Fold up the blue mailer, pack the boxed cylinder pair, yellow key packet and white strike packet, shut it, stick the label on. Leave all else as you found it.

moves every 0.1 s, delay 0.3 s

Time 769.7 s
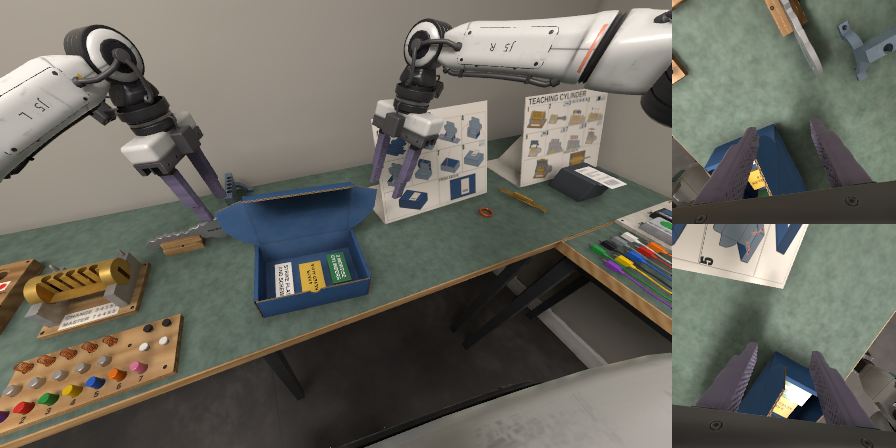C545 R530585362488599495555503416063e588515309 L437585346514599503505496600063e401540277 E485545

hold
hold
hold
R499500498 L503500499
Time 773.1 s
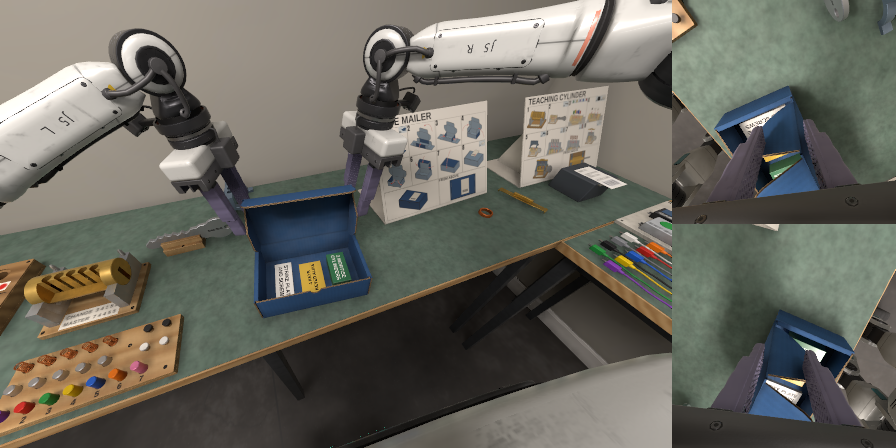C545 R512585346486599497546504411047e585510308 L457585334513599503505497600048e402542278 E485545

R502513486e506498497 L504513486
R504514484e508498496 L504514484
R504512485e509501497 L503512485500500499500
R504512486499500502500 L502511486500501498500
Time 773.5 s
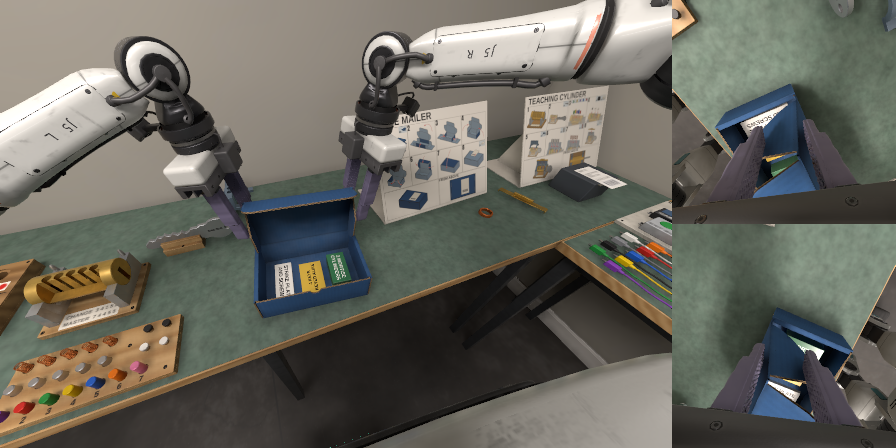C545 R512587343487599497546504411048e585511308 L458587332513599503505497600047e401542277 E485545

R505513486498500503500 L502512487501501496500
R506515487498500504500 L501514487501500495500
R506516489498500504500 L499515488500500495500
R506517492498500504500 L498515491500500496500
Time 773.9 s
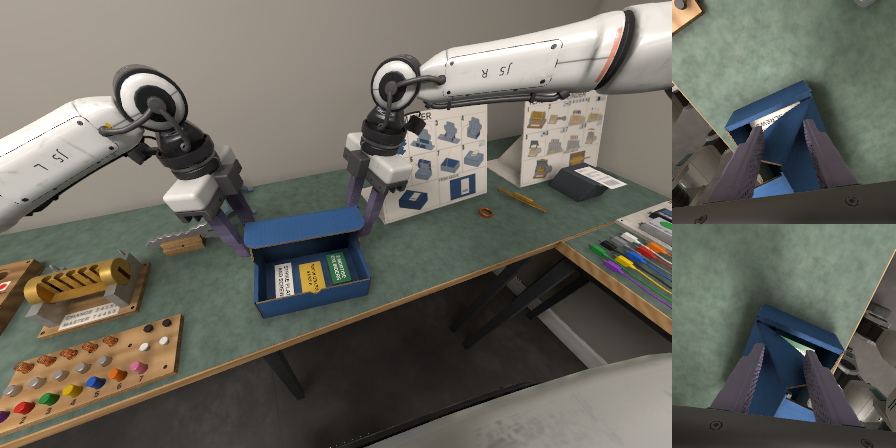C545 R514592337484599498546505411048e590511306 L459592325515599504506495600048e397546274 E485545

R506516494498500504500 L498515493500500496500
R504510496 L498509496
hold
hold
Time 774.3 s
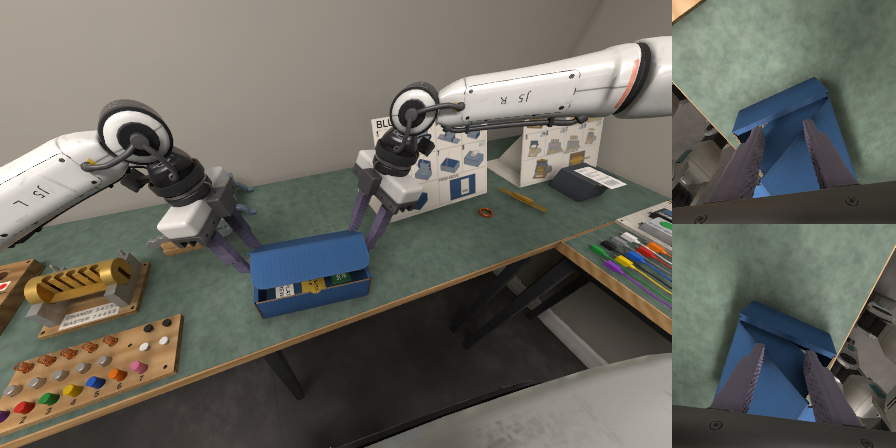C545 R516598333477597496545507411048e597515305 L459598321522597505505493600047e391552269 E485545

hold
L495495497500500500540
L492490493500499500540
R501502501499500503500 L496492486498493503540
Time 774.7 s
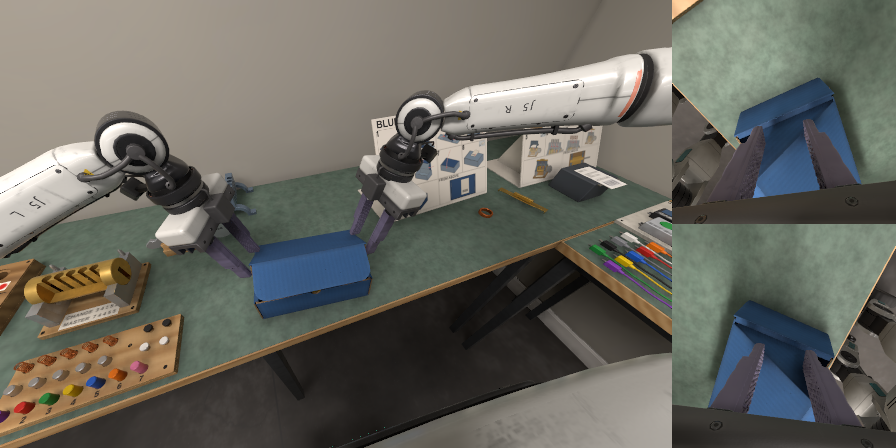C545 R516599332476597496545507411048e599517304 L458600320523597505505494600047e390554267 E485545

R501502501498500508500 L502497479496486506540
R501502500497500510500 L506500476495483507540
R501502500497500509500 L505500478495484507540
R501502500498500505500 L503500486497490504540
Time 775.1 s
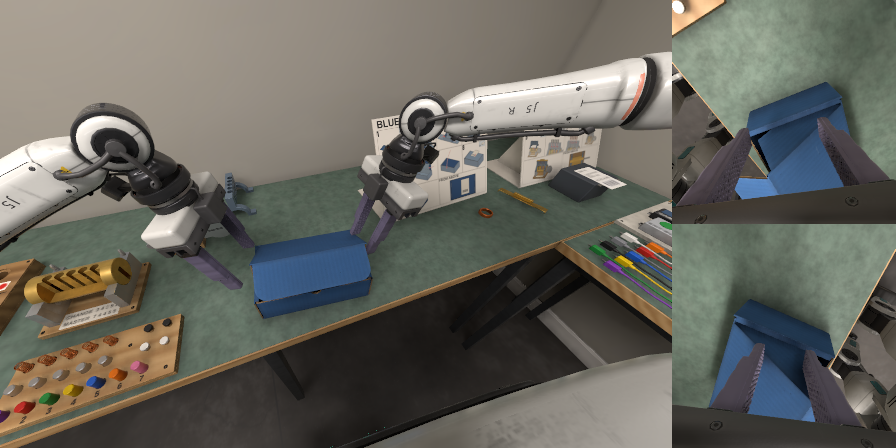C545 R516600333472596495545509411047e600518304 L457597315520598505498495600087e388552265 E485545

L501500495498497501533
hold
L504500502500500500500
L521500505
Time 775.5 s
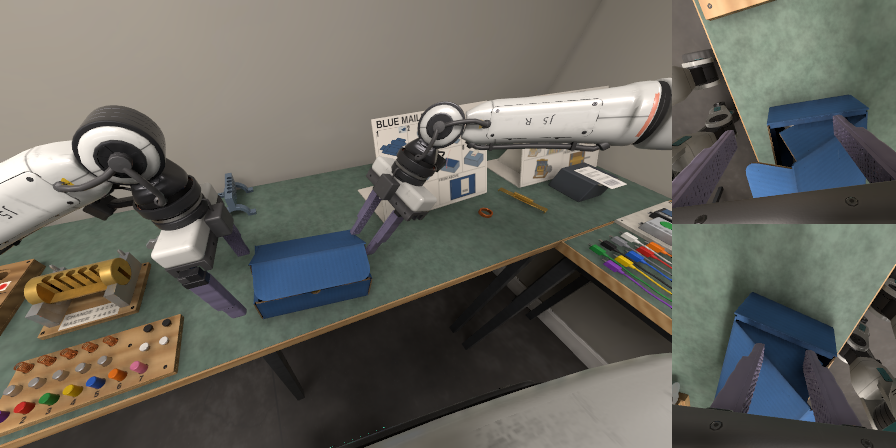C545 R516600333461592493544511411048e606523301 L458597308512599503479499598126e389550267 E485545

L539500509
L547500511
L544501511499500500491
L526506512497500499500
